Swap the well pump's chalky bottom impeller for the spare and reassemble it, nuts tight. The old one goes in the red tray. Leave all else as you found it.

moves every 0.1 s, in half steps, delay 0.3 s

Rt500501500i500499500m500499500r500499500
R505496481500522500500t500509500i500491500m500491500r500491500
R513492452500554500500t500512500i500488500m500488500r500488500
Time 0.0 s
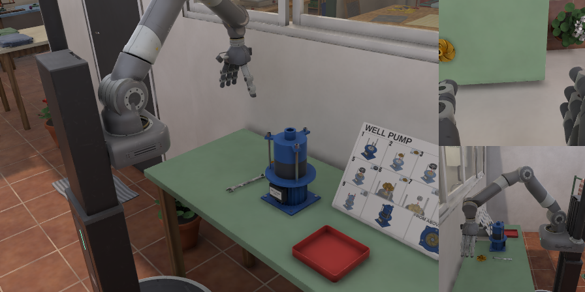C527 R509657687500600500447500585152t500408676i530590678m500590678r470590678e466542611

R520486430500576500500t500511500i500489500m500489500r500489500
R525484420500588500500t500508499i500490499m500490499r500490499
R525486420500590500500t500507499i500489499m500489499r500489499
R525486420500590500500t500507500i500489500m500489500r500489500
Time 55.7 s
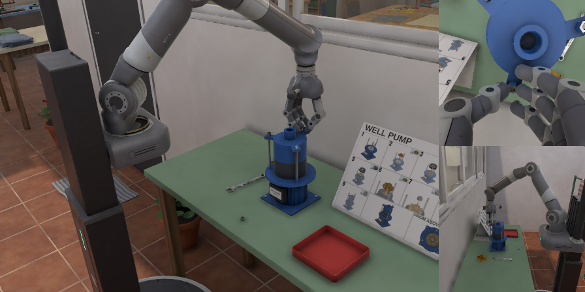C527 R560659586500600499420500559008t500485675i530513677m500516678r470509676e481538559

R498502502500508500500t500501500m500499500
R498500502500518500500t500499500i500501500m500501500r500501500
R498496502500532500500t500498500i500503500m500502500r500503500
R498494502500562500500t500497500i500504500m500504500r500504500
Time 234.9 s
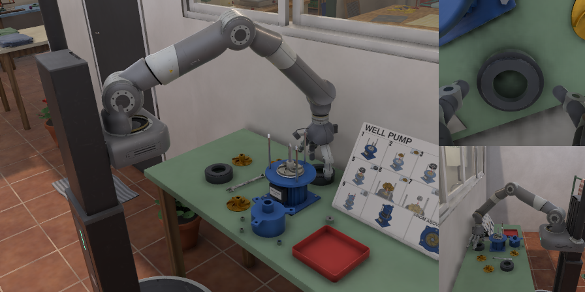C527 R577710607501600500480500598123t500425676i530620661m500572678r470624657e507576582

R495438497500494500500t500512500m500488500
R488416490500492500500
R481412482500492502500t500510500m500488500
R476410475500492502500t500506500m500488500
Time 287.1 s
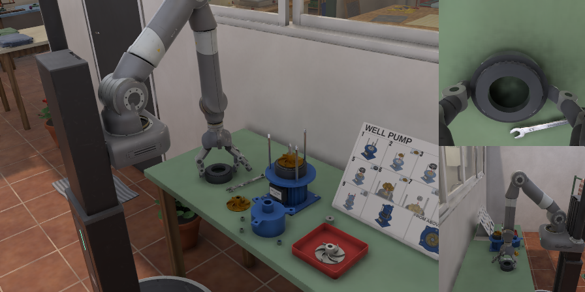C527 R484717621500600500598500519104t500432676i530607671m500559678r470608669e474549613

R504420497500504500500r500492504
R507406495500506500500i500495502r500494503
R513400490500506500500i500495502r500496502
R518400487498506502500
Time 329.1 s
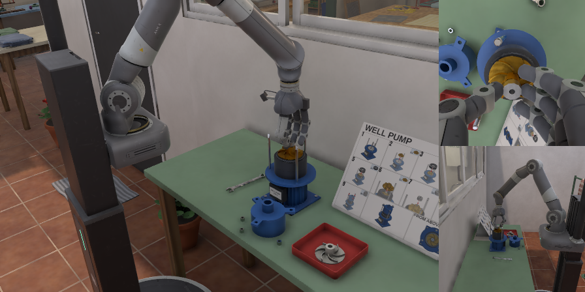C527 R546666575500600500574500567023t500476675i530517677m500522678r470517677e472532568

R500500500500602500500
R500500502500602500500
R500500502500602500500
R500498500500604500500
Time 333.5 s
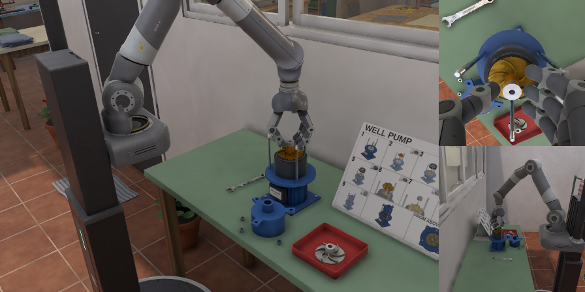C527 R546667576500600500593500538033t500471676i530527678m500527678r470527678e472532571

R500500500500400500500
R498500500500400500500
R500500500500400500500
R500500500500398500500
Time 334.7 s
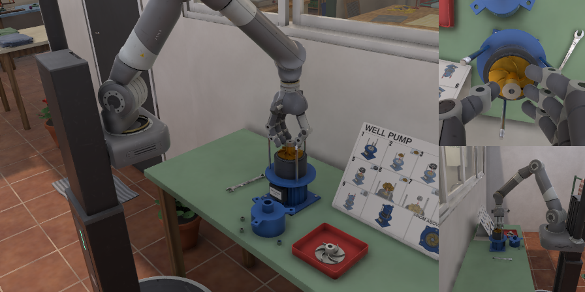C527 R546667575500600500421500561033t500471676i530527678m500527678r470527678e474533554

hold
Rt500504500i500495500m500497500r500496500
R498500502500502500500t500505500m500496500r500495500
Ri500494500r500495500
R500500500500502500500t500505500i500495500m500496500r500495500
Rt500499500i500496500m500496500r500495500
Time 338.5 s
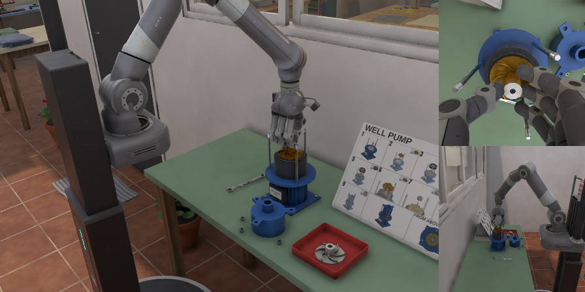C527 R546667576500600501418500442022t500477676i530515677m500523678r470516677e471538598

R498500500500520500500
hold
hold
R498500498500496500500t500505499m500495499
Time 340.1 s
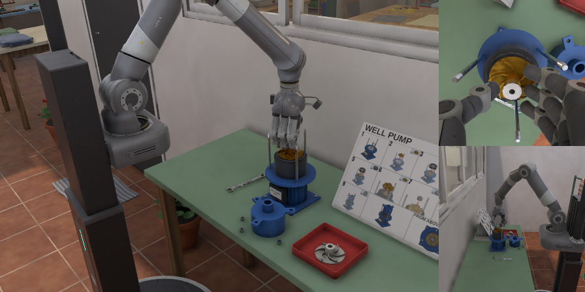C527 R546667576500600500466500406034t500470676i530526678m500528678r470526678e471535589

R500500500500398500500
R500498500500398500500
R500498500500396500500
R500500500500396500500
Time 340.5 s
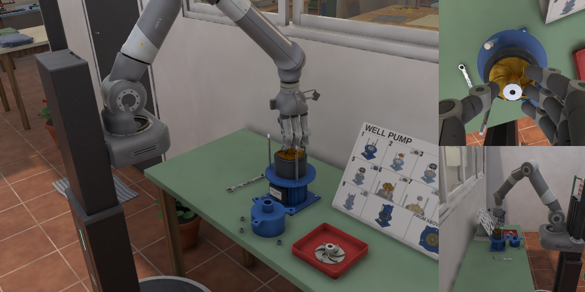C527 R546667576500600500544500410034t500470676i530527678m500528678r470527678e472533582

R500500498500396500500
R500500498500396500500
R500500500500396500500
R500500500500396500500
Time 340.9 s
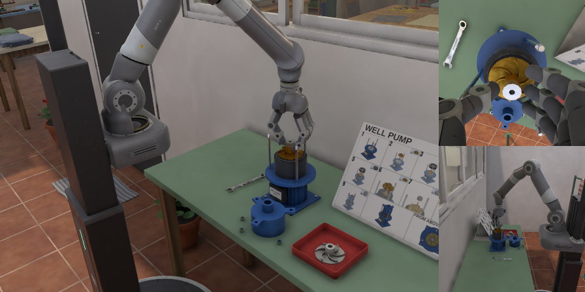C527 R546667576500600500595500469034t500470676i530527678m500528678r470527678e472532575

R500500502500396500500
R500500500500398500500
R500500500500398500500
R500500500500396500500
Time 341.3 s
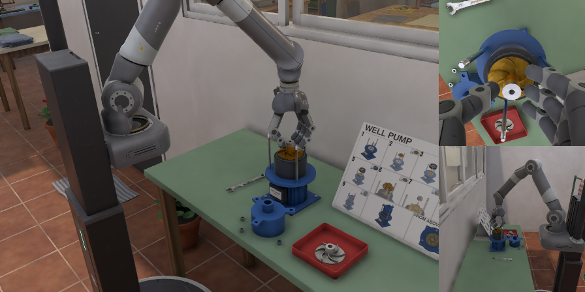C527 R546667575501600500588499547034t500470676i530527678m500528678r470528678e472532569

R500500500500404500500
R500500500500442500500
R500500500498480500500
hold
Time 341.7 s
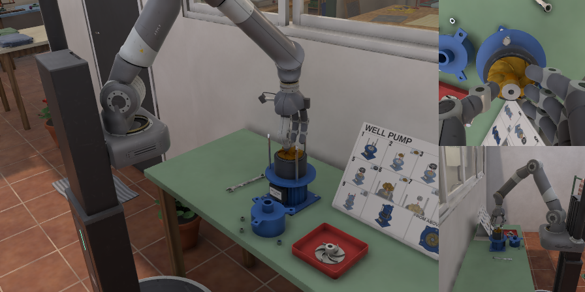C527 R546667575501600500529499596034t500470676i530527678m500528678r470526678e473532563

hold
Rt500505500i500496500m500496500r500497500
Rt500506500i500495500m500495500r500496500
hold
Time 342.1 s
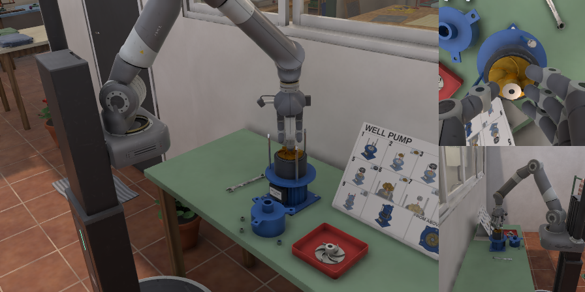C527 R546667575501600500512500599034t500470676i530527678m500528678r470527678e473532562

R500500500500502500500t500506500i500495500m500495500r500496500
R500500500500504500500t500501499i500495500m500495500r500496500
R500500502500506500500m500499500r500496500
R500500502500512500500t500503499i500501500r500501500
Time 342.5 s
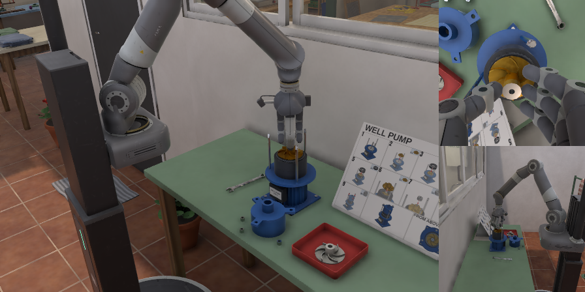C527 R546667575501600500513500599025t500475676i530522678m500523678r470523678e473532562

R498502500500526500500t500507498i500500499m500498499r500501500
R498500500502560500500t500510497i500499499m500496498r500499499
R500500500502592500500i500497499
R500500502500604502500m500495499
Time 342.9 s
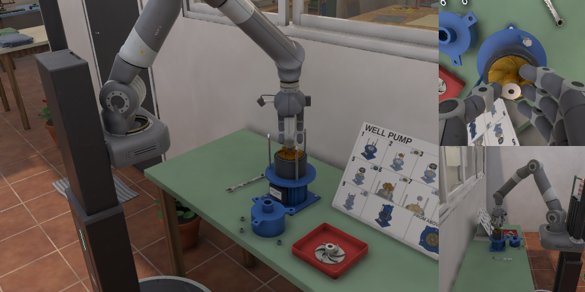C527 R546667575501600500524500597024t500476676i530520678m500523678r470522678e473532563

R500500502500606500500t500507498
R500500502500608500500m500494499
R500498502500608500500
R502500502500606500500
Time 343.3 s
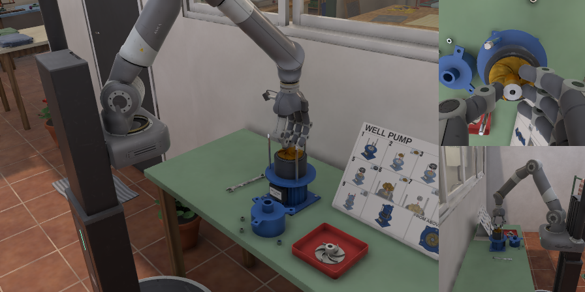C527 R546667575500600500584500555022t500477675i530518677m500523678r470520677e473532569

R502500502500606500500m500494498
R502500500500608500500e499502524
R502500500500608500500
R502500500500606500500
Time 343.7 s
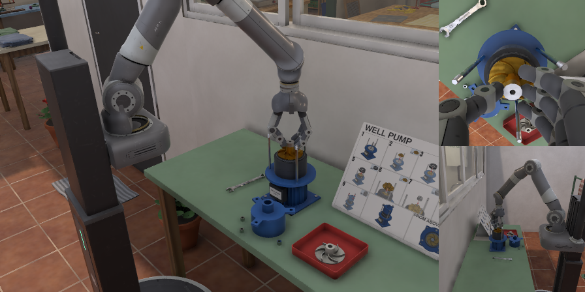C527 R546667575500600500597500476022t500477676i530517677m500523678r470520677e472532575

R502500500500598500500
R500500500500562500500
hold
hold
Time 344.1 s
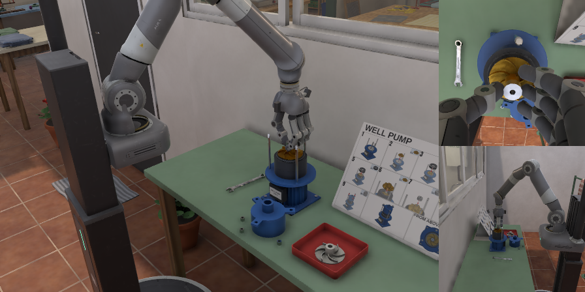C527 R546667576500600500545500411022t500477676i530517677m500523678r470520677e472533581

hold
Rt500513495i500496499m500490497r500496499
Rt500523490i500491497m500485495r500491497
Rt500527488i500489496m500482494r500489496
R502498498m500481494r500491497
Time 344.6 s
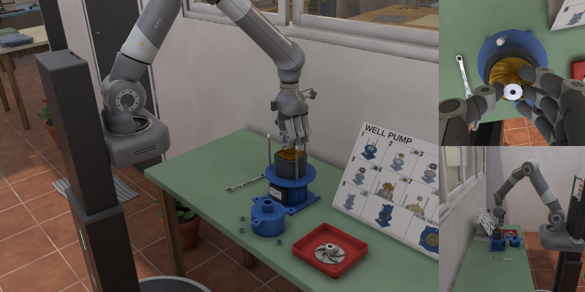C527 R546667576500600500542500409022t500478675i530517677m500523678r470519677e472533582

Ri500495498m500479493
Rr500497500
Rm500477492
R503498493500506500500
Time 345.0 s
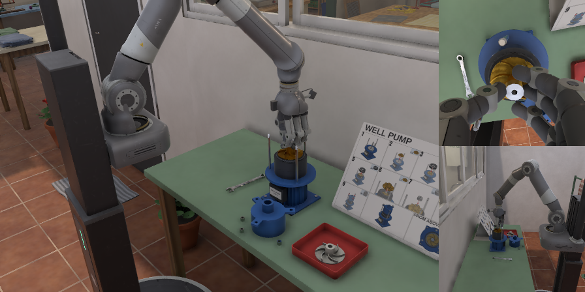C527 R546667576500600500543500410020t500481675i530507673m500525679r470509673e472533583

R503498493500516500500
R503498493500526500500
R503498493500534500500
R503498493500542500500
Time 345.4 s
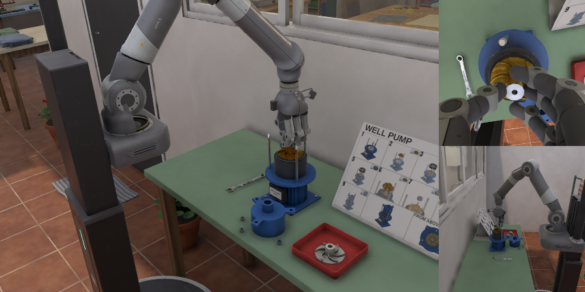C527 R546667576500600500539500408020t500481675i530506673m500525679r470507673e471533583

R501498494502550500500
R501498494502556500500
R501498494500562500500
R499498494500554500500
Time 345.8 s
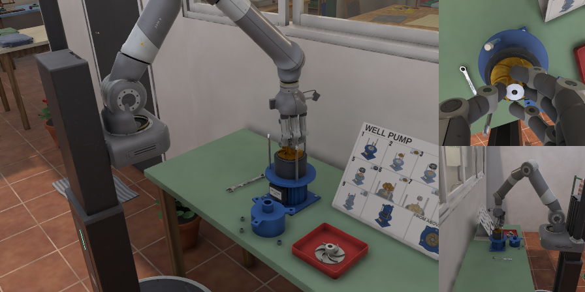C527 R546667576500600500512500401020t500481675i530506673m500525679r470507673e471534586

R499498494500538500500
R499498492500524500500
hold
hold
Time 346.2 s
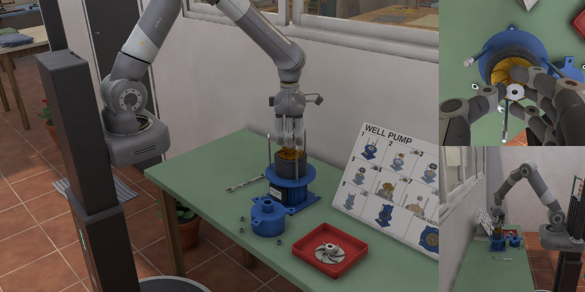C527 R546667576500600500470500405020t500481675i530506673m500525679r470507673e471535590

R500500498500500500500
hold
hold
Rt500522490
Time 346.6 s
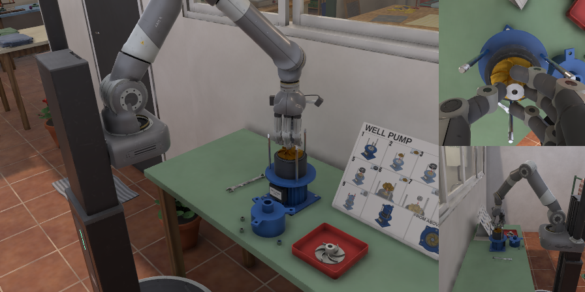C527 R546667576500600500467500406020t500481675i530506673m500525679r470507673e471535591

R500500500500500500500
hold
Rt500522490i500499500m500474491r500499500
hold
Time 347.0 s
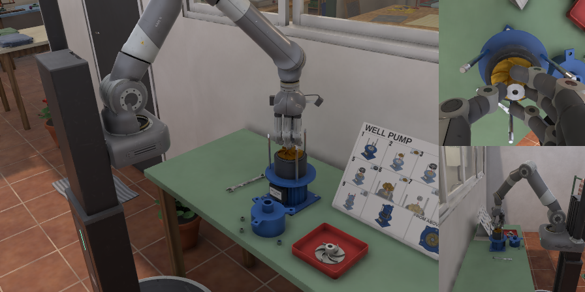C527 R547667577500600499468499405020t500482675i530506673m500526679r470507673e471536591

Rt500521491m500477492
R499498496502502500500t500510496m500487497
R497498492502504500500t500500499i500501500m500500501r500501500
R497498490502504500500t500499500i500502500m500502500r500503500
R497498492502504500500t500498499i500504500m500503499r500504500
Rt500498499i500505500m500505499r500505500
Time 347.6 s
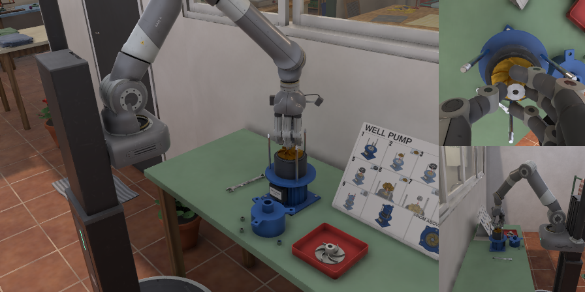C527 R546667576500600499467500406023t500480675i530505673m500526679r470507673e471535591

Rt500493499i500514502m500508499r500513502
Rt500492500i500516504m500504500r500515504
R500500500t500491500i500515504m500499500r500514504
Rt500495501i500510503m500496500r500509503
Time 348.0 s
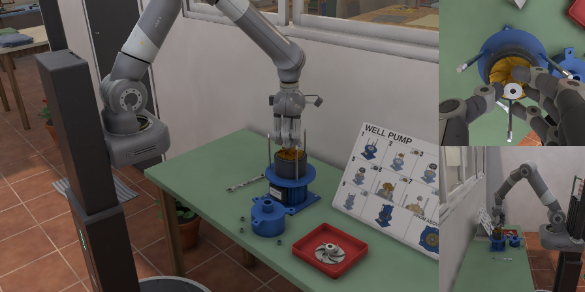C527 R546667576500600500466500406032t500476675i530511673m500531678r470512674e471535590

Rt500498500i500506502m500496500r500505501
R500500500i500504501
Rt500501500r500502500
R500482500
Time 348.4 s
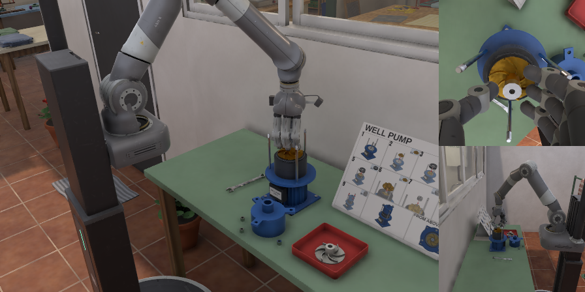C527 R546667576500600500465500406038t500468676i530526678m500529678r470527678e471535590

R500456500
R500440500
R500442500
R500460500
R500484500
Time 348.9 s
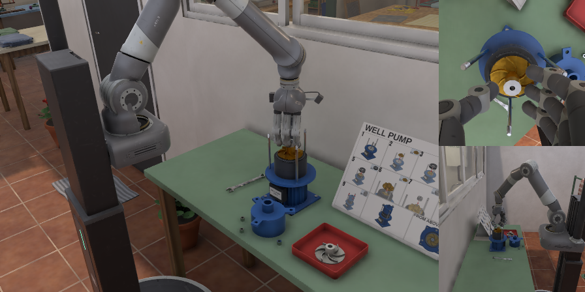C527 R546659575501600500465500406036t500469676i530528678m500529678r470528678e467532589

hold
hold
R500500500t500499500i500502501r500502501
Rt500489504i500514503m500510503r500514503
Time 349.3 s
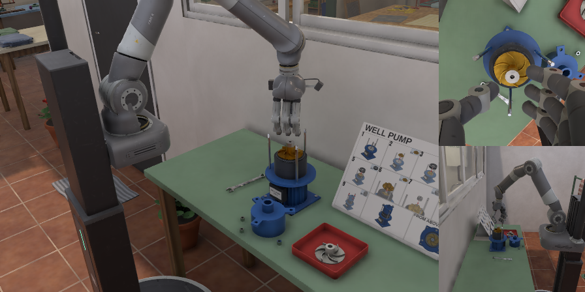C527 R546654576501600500466500406036t500469676i530528678m500529678r470528678e464530588

Rt500469507i500541505m500531505r500541505
Rt500449503i500570494m500546503r500570494
Rt500450498i500580478m500548498r500580478
Rt500466495i500558475m500536494r500558475
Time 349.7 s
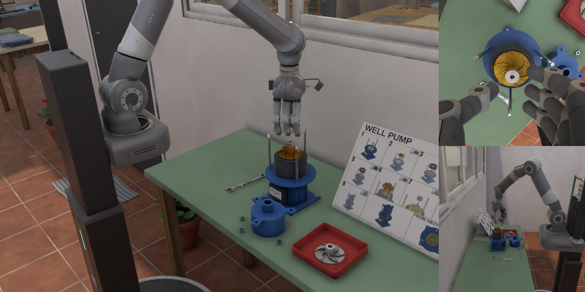C527 R546654576500600500466500406055t500460679i530542682m500539681r470542682e464530588

Rm500520495
Rt500490496i500512490r500512490
hold
R497498494t500500498m500495500r500503498
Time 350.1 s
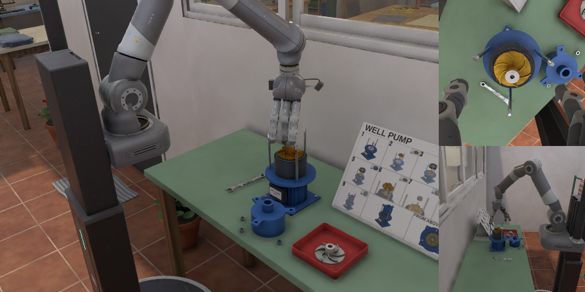C527 R546654576500600500466500406147t500415679i530617663m500585680r470617663e464530588

R482492470t500510499m500488500
R465488442t500512500m500488500
R452488422t500511500m500489500
R448496417t500508500m500489500
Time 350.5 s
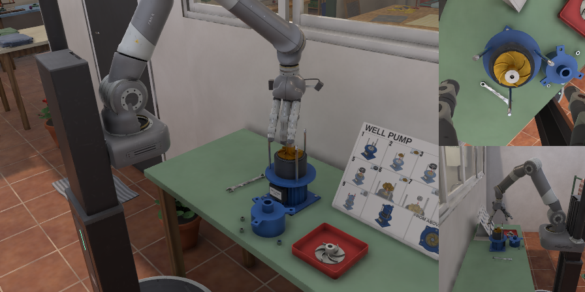C527 R545654575500600500466500406152t500411676i530625657m500587678r470625656e463529587

R449512414t500506500m500489500
R452530418500504502500t500505500m500489500
R455550428498518502500t500506499m500489499
R463568439498536500500t500507499m500489499
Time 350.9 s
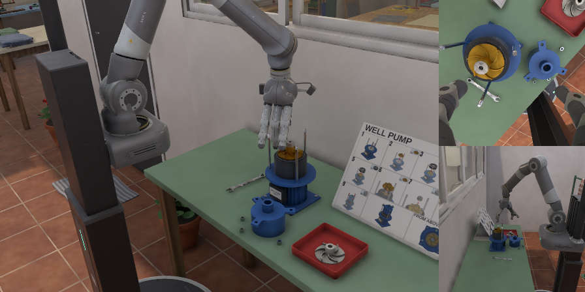C527 R534653555501600501466501406122t500425676i530625657m500570678r470625657e457525579

R471584454498552500500t500508500m500488500
R479594465500560500500t500508500m500487501
R486598476500564500500t500509500m500487501
R492596485498562500500t500509500m500488500
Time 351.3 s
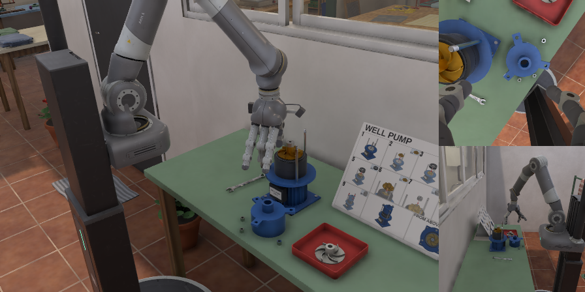C527 R526665542500600500448500415104t500431676i530625657m500559678r470625657e465529577

R495582495498550498500t500509500m500488500
R498562498500536498500t500509500m500495500
R498532498500518498500t500509500m500495500
R500508500t500509500m500497500
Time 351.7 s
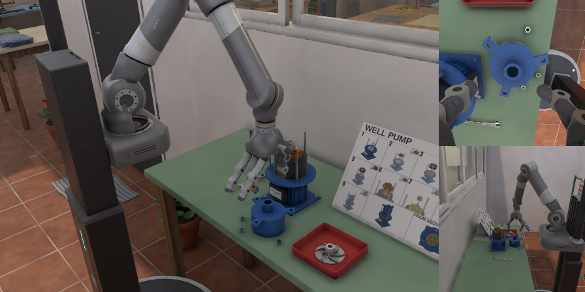C527 R523688538499600500413500450078t500441676i530625657m500543678r470625657e481540579

Rt500511500
Rt500512500
Rt500501499m500497499
Rt500507499i500496503m500485497r500498502
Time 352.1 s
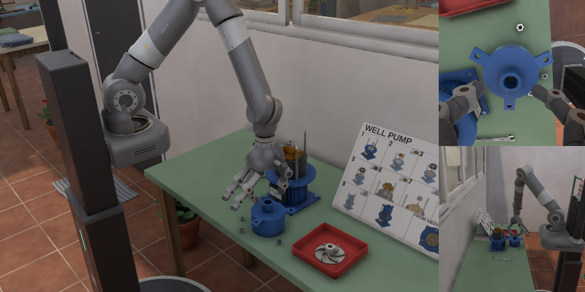C527 R523692537500600500409500458064t500451676i530625657m500538678r470625657e484542579

Rt500505500i500500501m500499500r500499500
Rt500510499i500498502m500489498r500498501
Rt500503500i500502498m500507501r500501499
Rr500505496
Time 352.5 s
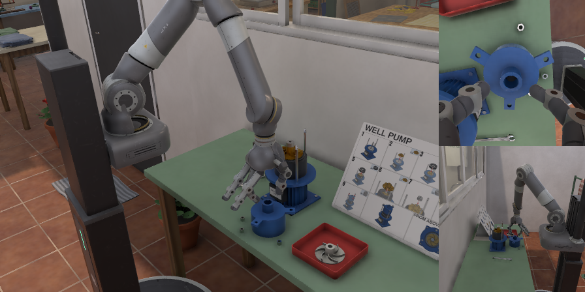C527 R523692537500600500410500457051t500457676i530623658m500531677r470624657e484542579

Rr500505496
Rr500503497
Rr500501499
R500506500
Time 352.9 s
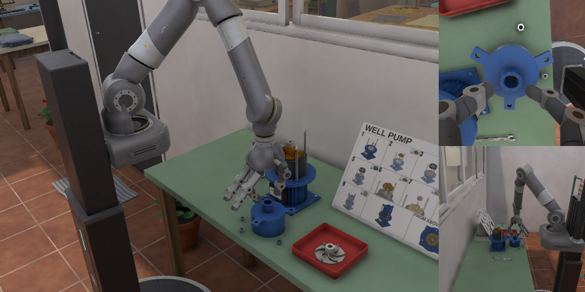C527 R523692538500600500410500457049t500462675i530624657m500534678r470623659e484542579

R502526500r500503497
R502544500500502500500
R502546500
R500534500
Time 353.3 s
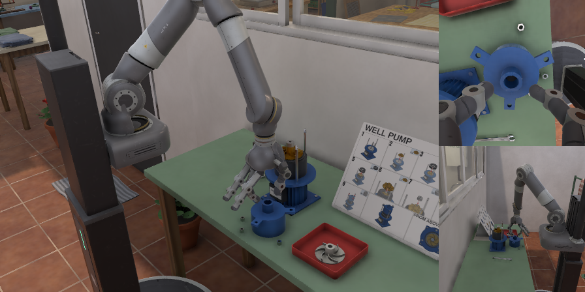C527 R523695538500600500410500457051t500462676i530624657m500536678r470623659e486544578

R498516500
hold
R500500500
hold
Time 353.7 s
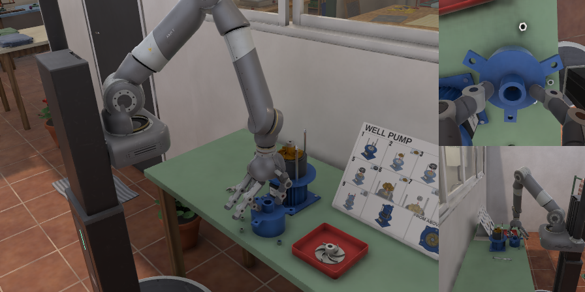C527 R523702537500600500409500458051t500461676i530624657m500536678r470622659e491548576

Rt500504500m500496500r500502498
Rt500511500m500489500
Rt500511500m500489500
Rt500511500m500490500r500503497
Rt500505499i500499502m500492498r500502498
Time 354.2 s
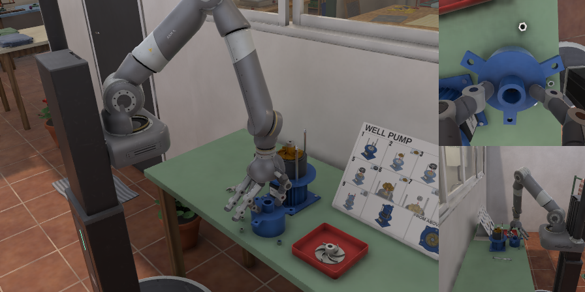C527 R523702537500600500409500458048t500463676i530624657m500534678r470622660e491548576

Rt500511496i500497503m500481493r500499500
Rt500518493i500493506m500470487r500496503
Rt500519493i500493506m500470487r500494505
Rt500520493i500492506m500469487r500495504
